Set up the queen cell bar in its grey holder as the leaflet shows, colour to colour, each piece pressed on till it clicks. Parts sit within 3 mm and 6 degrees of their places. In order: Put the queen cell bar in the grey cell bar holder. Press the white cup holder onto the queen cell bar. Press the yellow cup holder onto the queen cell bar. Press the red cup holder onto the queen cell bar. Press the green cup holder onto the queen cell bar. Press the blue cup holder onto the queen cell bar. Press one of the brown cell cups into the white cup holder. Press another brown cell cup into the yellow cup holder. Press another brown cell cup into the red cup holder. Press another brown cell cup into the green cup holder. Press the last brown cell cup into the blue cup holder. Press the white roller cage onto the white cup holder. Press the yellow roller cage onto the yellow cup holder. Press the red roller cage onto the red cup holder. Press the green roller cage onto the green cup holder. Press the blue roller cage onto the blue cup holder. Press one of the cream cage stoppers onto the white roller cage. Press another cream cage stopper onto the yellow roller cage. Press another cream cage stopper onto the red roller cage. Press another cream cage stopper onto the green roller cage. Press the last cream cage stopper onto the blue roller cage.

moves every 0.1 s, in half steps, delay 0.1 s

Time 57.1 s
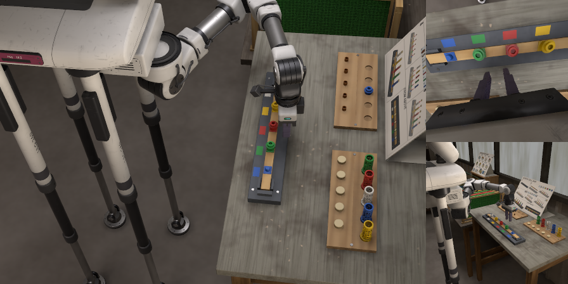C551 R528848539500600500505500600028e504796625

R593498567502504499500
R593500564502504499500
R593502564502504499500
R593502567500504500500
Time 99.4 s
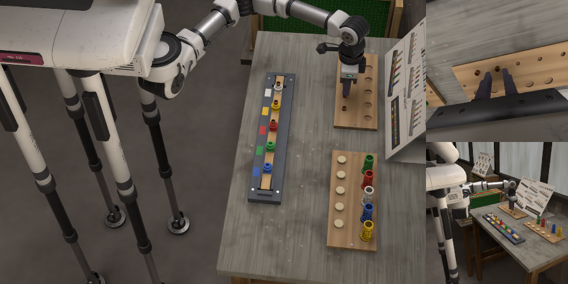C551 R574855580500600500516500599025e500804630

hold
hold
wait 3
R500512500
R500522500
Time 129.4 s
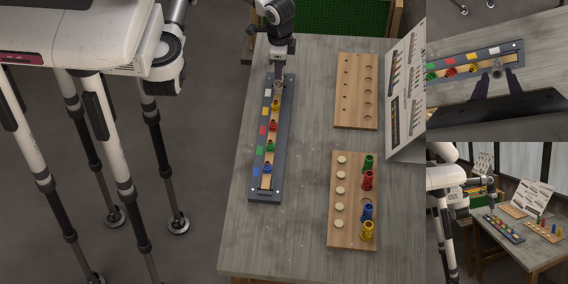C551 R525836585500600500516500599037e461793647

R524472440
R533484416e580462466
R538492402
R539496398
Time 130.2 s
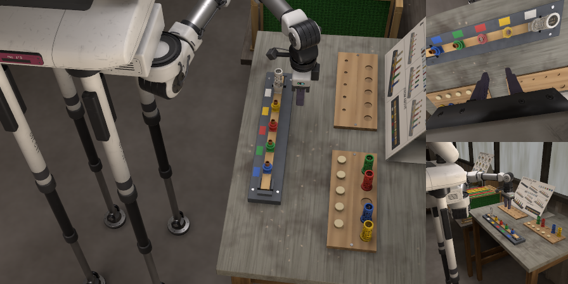C551 R538831549500600501516500599037e492782630

R541500397e575482418
R541500397e569484413
R541500397e572512413
R541502397e572530410
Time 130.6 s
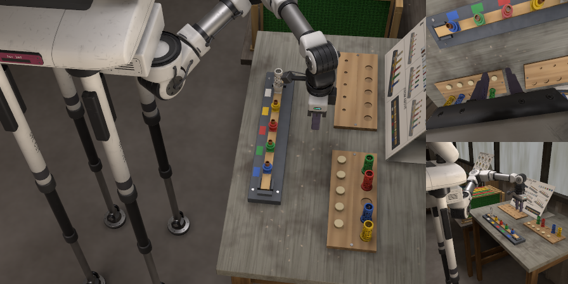C551 R546831527500600500516500599037e509778612

R543502395e563522405
R541500397
R540500395
R541502397
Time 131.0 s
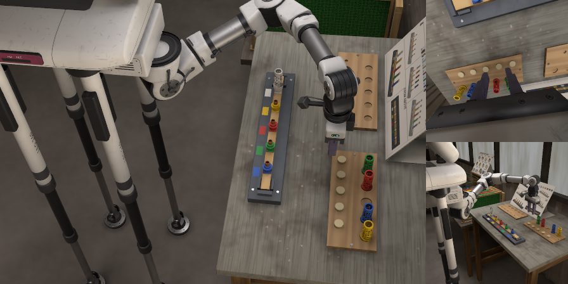C551 R555831503499600500516500599037e524782586

R541502397
R541502397
R541504397
R542512398
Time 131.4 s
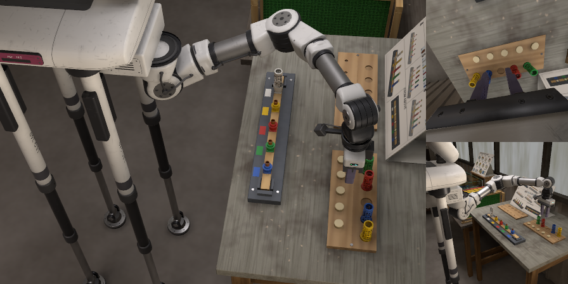C551 R563831483499600500516500599037e528784569

R541520400
R537536410500500497500e492518392
R530548425
R521546456
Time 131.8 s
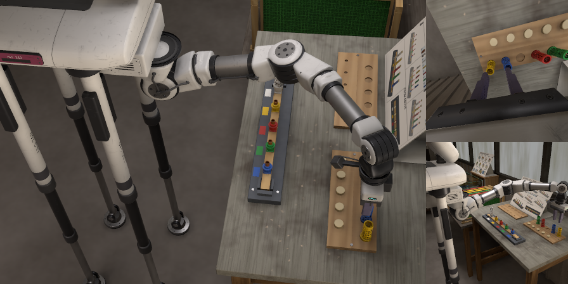C551 R570837463499600501515500599037e528788544

R511540481
R505524496
R503510500
R503502500
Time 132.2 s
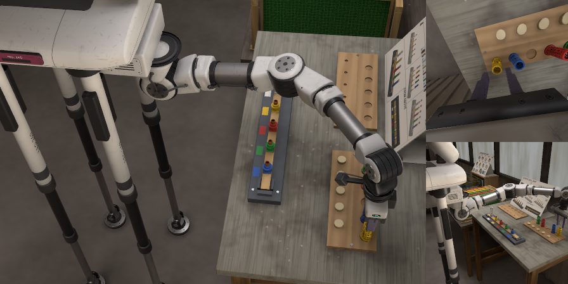C551 R572843459500600500515500599037e527792536

hold
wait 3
R498512501
R498524501
R498534501
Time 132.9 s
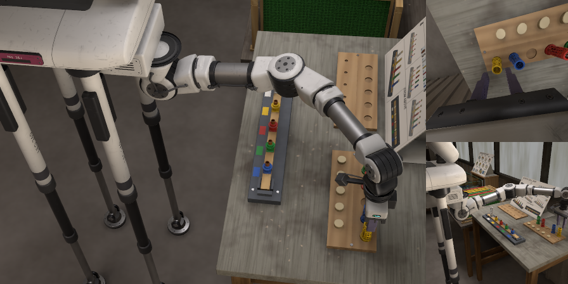C551 R572844459500600500515500599037e527793537

R499536498
R500532500
R500526500
R500520500
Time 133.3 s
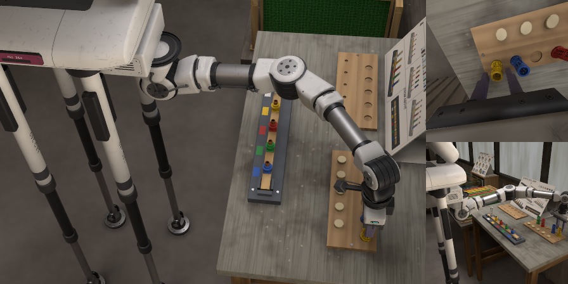C551 R572851459500600500515500599037e528796538

R500512500
R500506500
hold
R500500500500500500477
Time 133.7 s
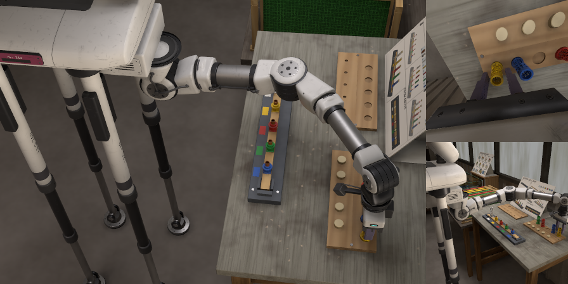C551 R572854459500600500515500599037e528797538

hold
hold
hold
hold
hold
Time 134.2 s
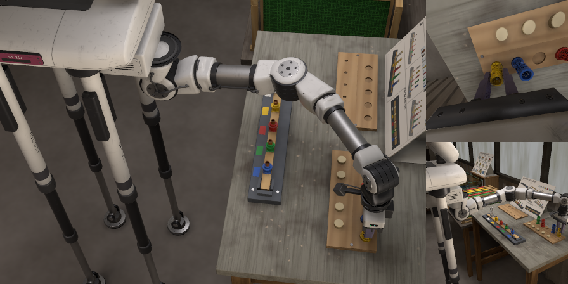C551 R572854459500600500515500599024e528797538

hold
hold
R500484500
R498464501
R497436505
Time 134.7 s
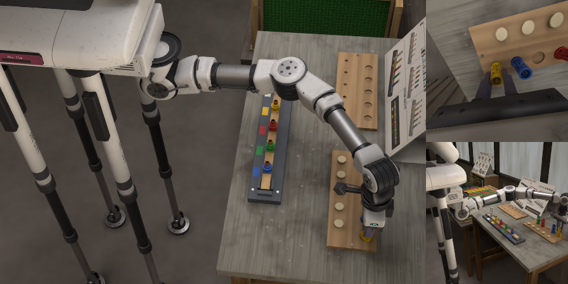C551 R572851459500600500515500599024e528796538

R494416512
R488404530
R479408547
R471422566
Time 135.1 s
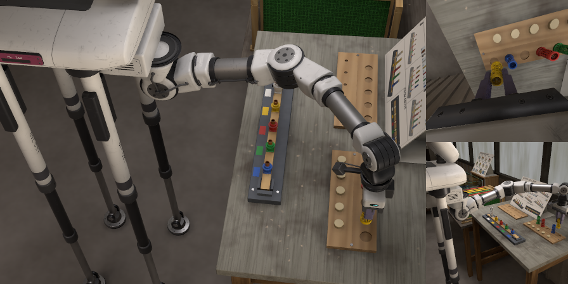C551 R569832465501600500515500599024e527786544

R463440580
R458462592
R455478599
R452490601e482478613
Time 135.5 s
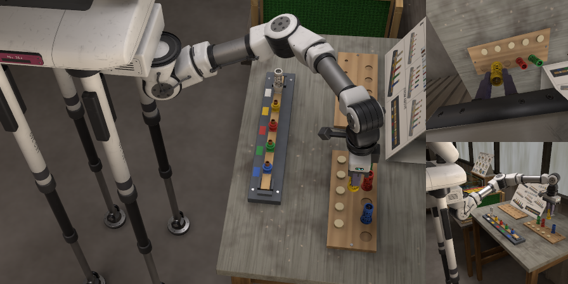C551 R562824480501600500516500599024e527780559

R452498601e475482611
R452500601500500503500e471488609
R453500603
R453502603
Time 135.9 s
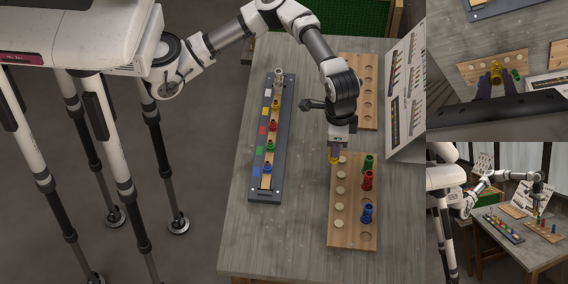C551 R552823501501600500516500599024e522776583

R452502601
R452500601
R452500601
R452500601
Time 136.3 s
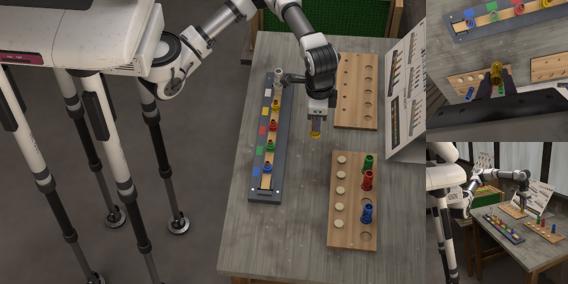C551 R543823523501600500516500599024e513776604

R452502601
R453504603
R455506601e419522581
R454512600e414526575
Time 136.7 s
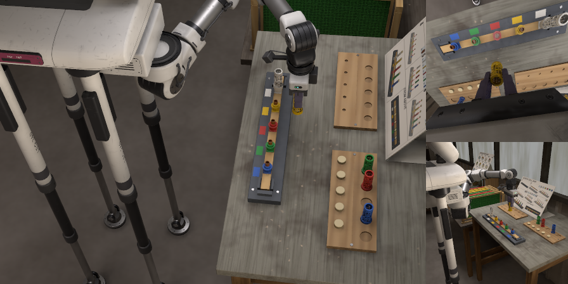C551 R533823544501600500516500599024e499779623

R456524596e413536571
R461542584e421546562
R469554567e434548549
R481550540e461536528
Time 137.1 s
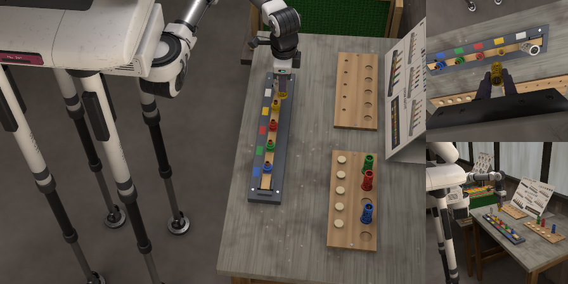C551 R525830563500600500516500599024e481786638

R491540517e481522515
R498524504
hold
R500502500
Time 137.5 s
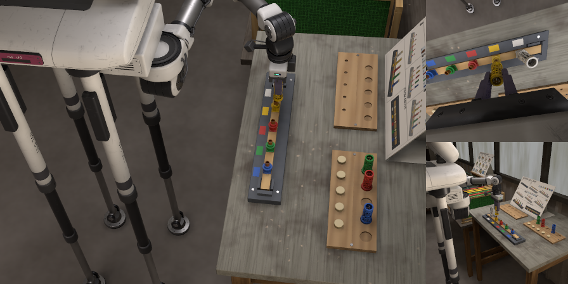C551 R523837567500600500516500599024e476792642

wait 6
R496502501
R491506502
R491510502
R496512501
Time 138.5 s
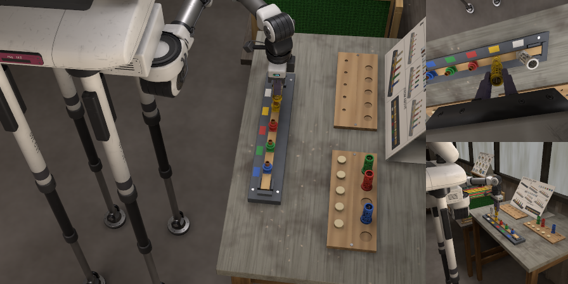C551 R522838567500600500516500599024e475793643

R498514501
R500516500
R500514500
R500512500
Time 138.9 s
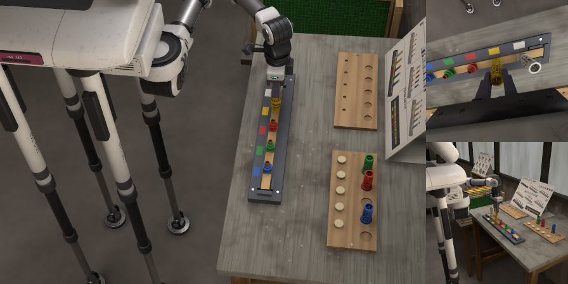C551 R521840567500600500515500599024e475794643

R500510500
R500510500
R499510498
R500512500
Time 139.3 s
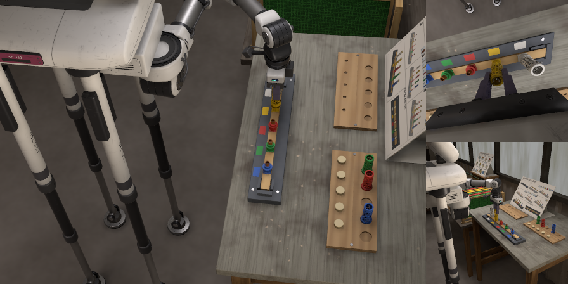C551 R521843567500600500516500599024e475795644

R500516500
R500520500
R500526500
R500526500
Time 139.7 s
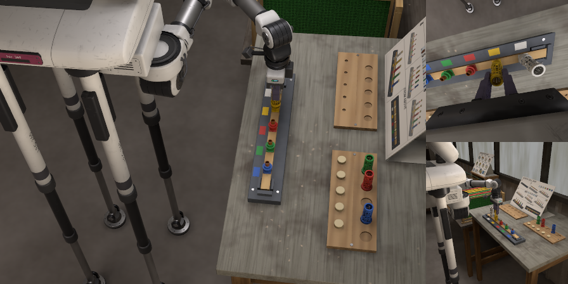C551 R521844567500600500516500599024e475796644

hold
hold
hold
R500508500
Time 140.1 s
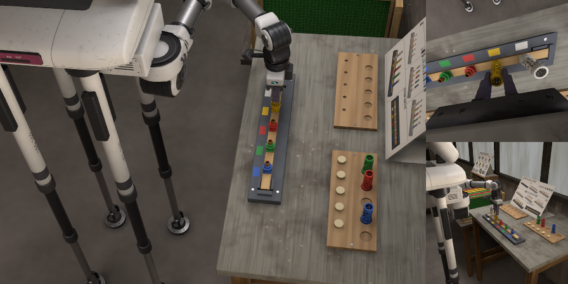C551 R521845567501600500516500599024e475796644

R500500500
R498496501
R498492501
hold
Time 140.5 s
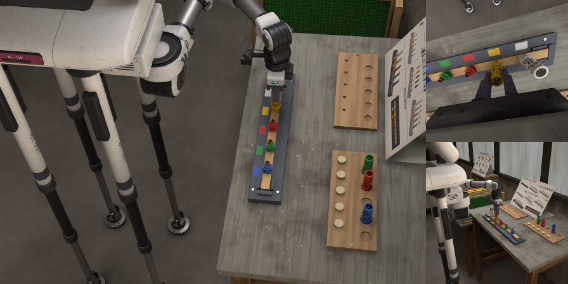C551 R521844567500600500516500599024e475796644

hold
hold
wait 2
R500502500
R500506500500500500513
